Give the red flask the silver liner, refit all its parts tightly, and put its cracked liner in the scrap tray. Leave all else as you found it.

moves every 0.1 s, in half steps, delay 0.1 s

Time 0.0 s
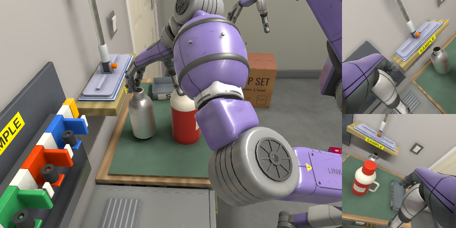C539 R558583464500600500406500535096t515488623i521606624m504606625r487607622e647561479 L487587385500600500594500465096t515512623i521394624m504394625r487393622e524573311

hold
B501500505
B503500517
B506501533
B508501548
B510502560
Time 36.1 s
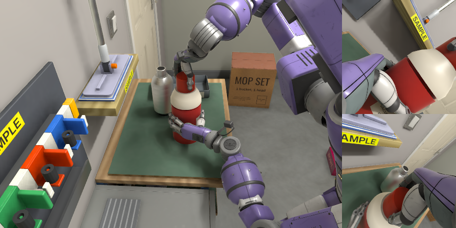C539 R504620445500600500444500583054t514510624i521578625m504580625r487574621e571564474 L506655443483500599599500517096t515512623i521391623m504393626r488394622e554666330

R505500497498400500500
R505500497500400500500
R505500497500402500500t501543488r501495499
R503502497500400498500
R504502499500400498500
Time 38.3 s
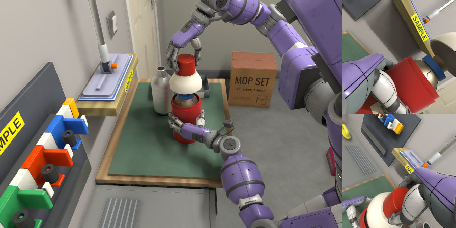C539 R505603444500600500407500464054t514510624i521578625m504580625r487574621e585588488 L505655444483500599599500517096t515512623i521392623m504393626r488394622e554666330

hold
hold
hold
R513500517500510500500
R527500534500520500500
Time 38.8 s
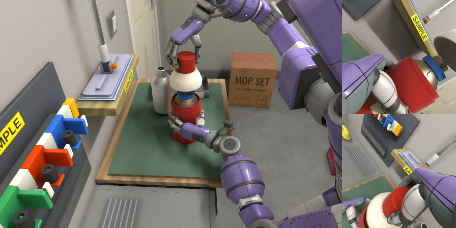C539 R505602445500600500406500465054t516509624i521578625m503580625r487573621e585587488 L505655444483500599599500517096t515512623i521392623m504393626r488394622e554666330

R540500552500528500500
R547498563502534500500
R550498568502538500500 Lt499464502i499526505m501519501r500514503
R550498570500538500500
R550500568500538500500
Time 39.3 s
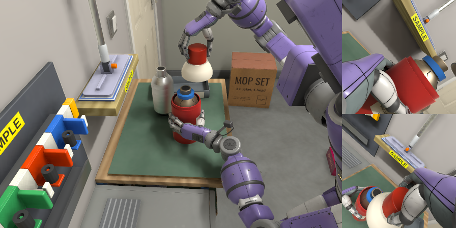C539 R517602460500600500400500493054t516509624i521578625m503580625r487573621e586604490 L505655444483500599599500517096t515512623i521393623m504393626r488394622e554666330

R550500568501538498500
R546500559501534498500t502544488e516524500
R540502552501530498500e536508503
R534506547501526498500e549500504
R532520544502524500500e548512501
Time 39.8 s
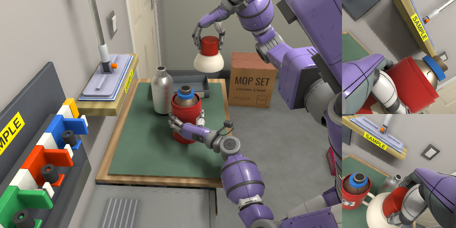C539 R529603477500600499403500526054t516509624i521578625m503580625r487573621e591615490 L505655444483500599599500517096t515512623i521393623m504393626r488394622e554666330

R525542535502520500500e542534496
R516568521e551548491
R506586509e567546487
R502594501e574540484
R502596500
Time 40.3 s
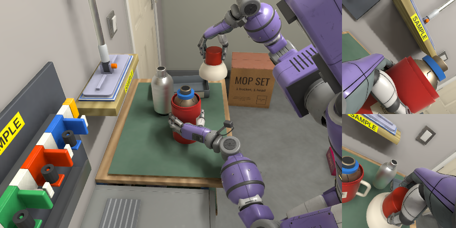C539 R533618482500600500406500534054t516509624i521578625m503580625r487573621e603623489 L505655444483500599599500517096t515512623i521393623m504393626r488394622e554666330

R500598500t501544488
R500598500500500500500
R500596500
R501596498
R500596498
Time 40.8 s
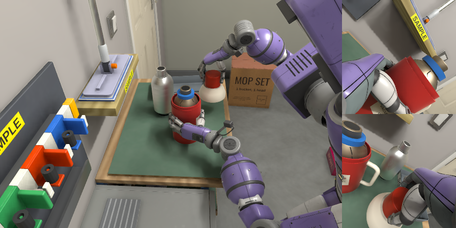C539 R533645482500600500406500534054t515509624i521578625m503580625r487573621e617635482 L505655444483500599599500517096t515512623i521393623m504393626r488394622e554666330

R500588500
R500564500
R502536500
R500522500
R500514500
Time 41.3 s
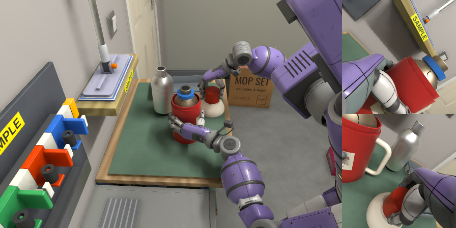C539 R533662482500600500406500534054t515509624i521578625m503580625r487573621e625641476 L505655444483500599599500517096t515512623i521393623m504393626r488394622e554666330

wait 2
R500500500
Rt501540491i500476494m501486496r500496500
Rt500519498i500489498m501494499r500498500
Rt500499500i499500500m499500500r501500500
Ri499501500m500501500r500501500
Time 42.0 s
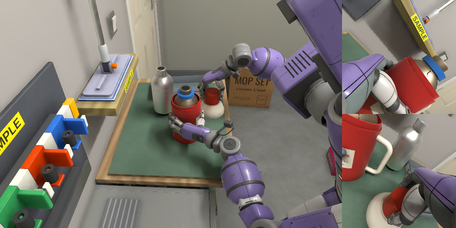C539 R533663482500600500406500534056t515508624i522578625m504580626r487573622e626642475 L505655444483500599599500517096t515512623i521393623m504393626r488394622e554666330

Rt500499500i500502500m500502500r500502500
Rt500499500i500502500m500502500r500503500
Rt500497500i500504500m500504500r500504500
Rt500494499i500509500m500508500r500513500
Rt500492500i500513500m501513500r500517500
Rm501509500r500515500
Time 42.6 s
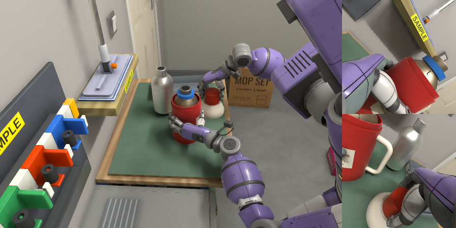C539 R533663482500600500406500534067t515503624i521585625m503586626r487580622e625642475 L505655444483500599599500517096t515512623i521393623m504393626r488394622e554666330

Rt500498500
hold
Rt500501500
R500490500
R500474500
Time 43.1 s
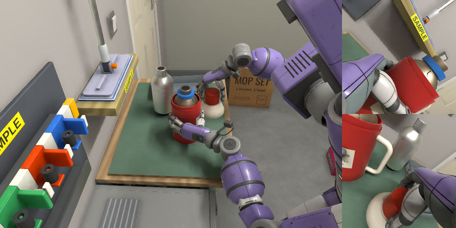C539 R533663482500600500406500534081t515498624i521594625m504595626r487595622e625642475 L505655444483500599599500517096t515512623i521393623m504393626r488394622e554666330

R500456500
R500442500
R500430500
R500424500500502500500
R500416500500506500500
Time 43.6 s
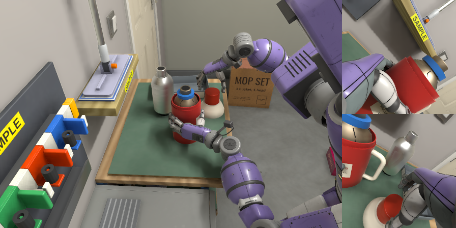C539 R533651482500600500406500534081t515499624i521594625m504595626r487595622e622638479 L505655444483500599599500517096t515512623i521393623m504393626r488394622e554666330

R500406500500508500500
R497400497500510500500
R495400495500510498500
R485418483500512498500
R473440466500510500500
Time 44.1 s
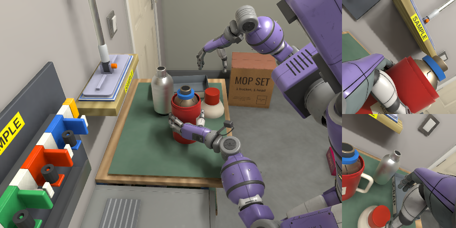C539 R532626482500600500409500541081t515499624i521594625m504595626r487595622e610627487 L505655444483500599599500517096t515512623i521393623m504393626r488394622e554666330

R457466445500510500500
R445488427500510500500
R439502420500510500500
R436504417500510500500
R436504417500510500500
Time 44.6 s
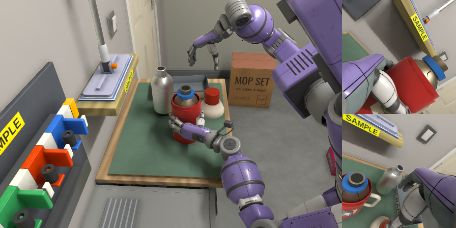C539 R521618466500600500413500549081t515499624i521594625m504595626r487595622e594610491 L505655444483500599599500517096t515512623i521393623m504393626r488394622e554666330

R436506415500510500500
R443504428499510502500
R454504439499508502500
R472502464
hold
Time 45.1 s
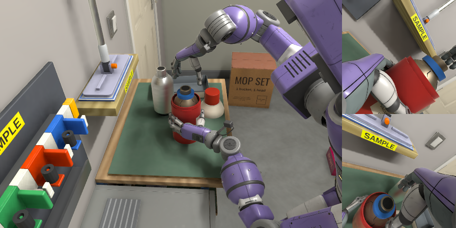C539 R506619447500600500418500557081t515499624i521594625m504595626r487595622e575591487 L505655444483500599599500517096t515512623i521393623m504393626r488394622e554666330

hold
hold
R500498500
hold
R500506500t500504500i500496500m500497500r500497500
R500526500t500505500i500495500m500496500r500496500 Lt498464502i499524505m500520501r502514503
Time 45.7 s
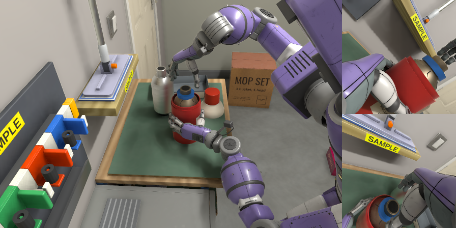C539 R504619445500600500418500557081t515499624i521594625m504595626r487595622e573590486 L505655444483500599599500517096t515512623i521393623m504393626r488394622e554666330

R502546500t500505500i500495500m500496500r500496500
R502556500t500505500m500499499r500497500
R502550500t500501500i500499500r500500499
R500528498m500498500r500499500
Rt500499500r500499500
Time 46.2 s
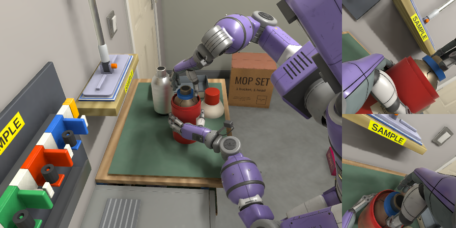C539 R504630445500600500418500557070t515505624i521589625m504591625r487590622e574593487 L505655444483500599599500517096t515512623i521393623m504393626r488394622e554666330

hold
hold
Rt500504500i500496500m500496500r500496500
Rt500505500i500495500m500495500r500495500
Rt500505500i500495500m500495500r500495500
Rt500505500i500495500m500495500r500495500
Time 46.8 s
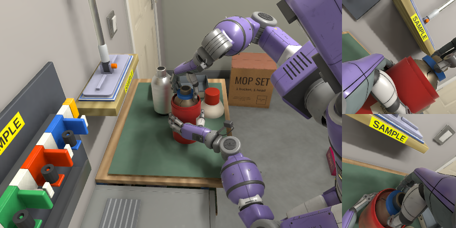C539 R504631444500600500418500557063t515507624i521585625m504586625r487586622e574594487 L505655444483500599599500517096t515512623i521393623m504393626r488394622e554666330

Rt500505500i500495500m500495500r500495500
Rt500499500i500495500m499500500r500495500
Rt500503500i500499500m500499500r500495500
Rt501520498i500491499m500494499
Rt503537492i499482497m501489498
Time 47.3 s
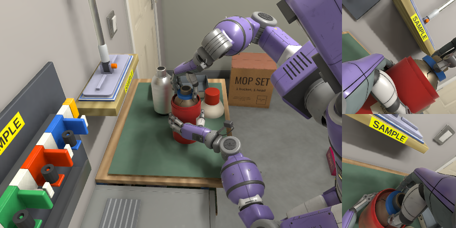C539 R504631444500600500418500557058t515509624i521580625m504583626r487579622e574594487 L505655444483500599599500517096t515512623i521393623m504393626r488394622e554666330

Rt503543488i499476495m500486497
R500494500
R500476500t503542487i499473494m501483496r501493499
R500458500
R500450500e491492496
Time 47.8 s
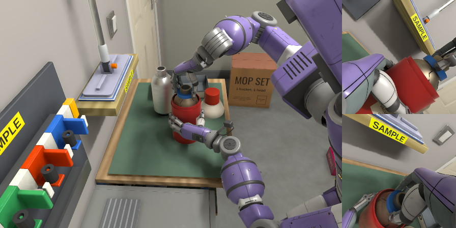C539 R504629444500600500418500557052t515514624i521580625m503582625r487577622e574593487 L505655444483500599599500517096t515512623i521393623m504393626r488394622e554666330

R500454500e493492498
R500474500
hold
hold
hold
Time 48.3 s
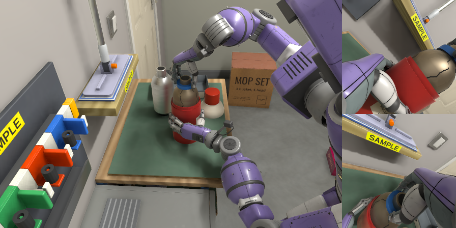C539 R504621444500600500418500557052t515513625i521580625m504582625r488575622e573591486 L505655444483500599599500517096t515512623i521393623m504393626r488394622e554666330

hold
R500492500 Lt498477503i500516504m500513501r500509502
R500484500 Lt499495501i500504501m500503500r500502501
R500476500 Lt500501500i500499500m500499500r500499500
R500472500 Lt500502500i500499500m500499500r500499499
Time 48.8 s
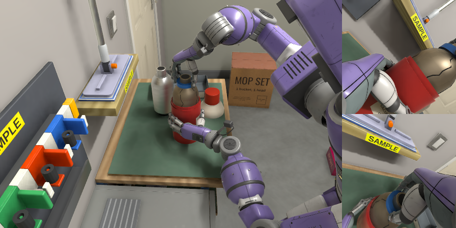C539 R504619445500600500418500557052t515513625i521580625m504582625r488575622e573590486 L505655444483500599599500517096t515512623i521391622m504392626r488392622e554666330

R500470500 Lt500501500i500500499m500499499r500499499
R500470500 Lt500499500i500500499m500498498r500497498
R500470500 Lt500503498i500494495m500494495r500493496
R500470500 L500496500t500509494i500490494m500491494r500492495
R500474500 L500478500t500507496i500493496m500494496
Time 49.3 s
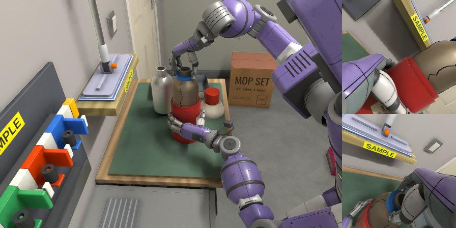C539 R504612445500600500418500557052t515513625i521580625m504582625r488575622e572587485 L505655444483500599599500517096t515518621i521386619m504387622r488387619e554666330

R500480500 L500452500t500503498i500499499m500499499r500498498e466474496
R500488500 L500428500t502499500i500503502e448456497
L500416500t500499500e451452500
L500412502e450444504
L500414502e450438506
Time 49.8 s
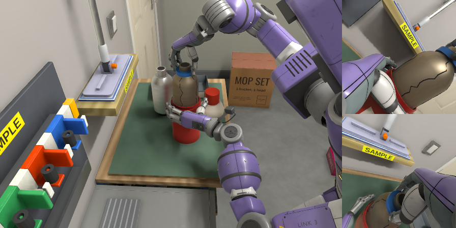C539 R504608445500600500418500557052t515513625i521580625m504582625r488575622e571586484 L505639444483500599599500517096t516522617i521384618m504384620r488384616e546658329

L498436507e464452511
L497460511e483472515
L496484509
hold
hold
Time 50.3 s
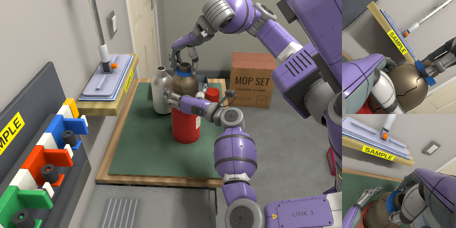C539 R504609445500600500418500557052t515513625i521580625m504582625r488575622e571586484 L505627445483500599599500517096t515522617i521385618m504384620r488384616e538648332

hold
Lt500496502i500505503m500505503r500505503
hold
Lt500497502i500505503m500505503r500504503
Lt500498502i500504503m500505503r500504503
Li500504503m500505503r500505503
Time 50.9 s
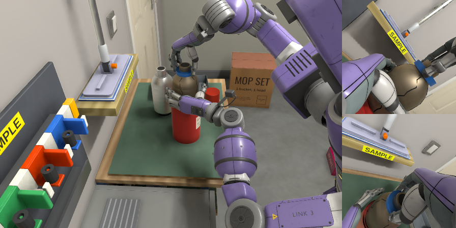C539 R504609445500600500418500557052t515513625i521580625m504582625r488575622e571586484 L505627445483500599599500517096t515518620i521390622m504390624r488389620e539648332

Lt500495503i500506503m500505502r500506502
Lt500494503i500507503m500506501r500506501
Lt500493503m500505500r500505500
Lt500494502i500501500m500504500r500505500
Lt500499500i500498499m500504499r500504500
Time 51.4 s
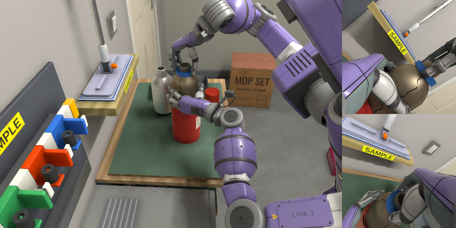C539 R504609445500600500418500557052t515513625i521579625m504582625r488575622e571586484 L505627445483500599599500517096t515513623i521397625m504398626r488398622e539648332

Lm500504500r500505500
Lm500505500r500505500
Rt504543486 Lt500501500m500505500r500505500
Lm500505500r500505500
Lt500487503i500502501m500501500r500501500
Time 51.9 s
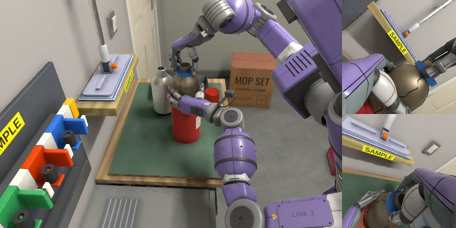C539 R504609445500600500418500557052t515513625i521579625m504582625r488575622e571586484 L504627445483500599599500517096t515514622i521398625m504405625r488405622e539648332

Lt500467504i500511502m500505500r500502500
Lt501453502i500520504m500511500r500505500
Lt502452499i499524503m500516499r500509501
Lt502454498i499525503m500518499r500511501
hold
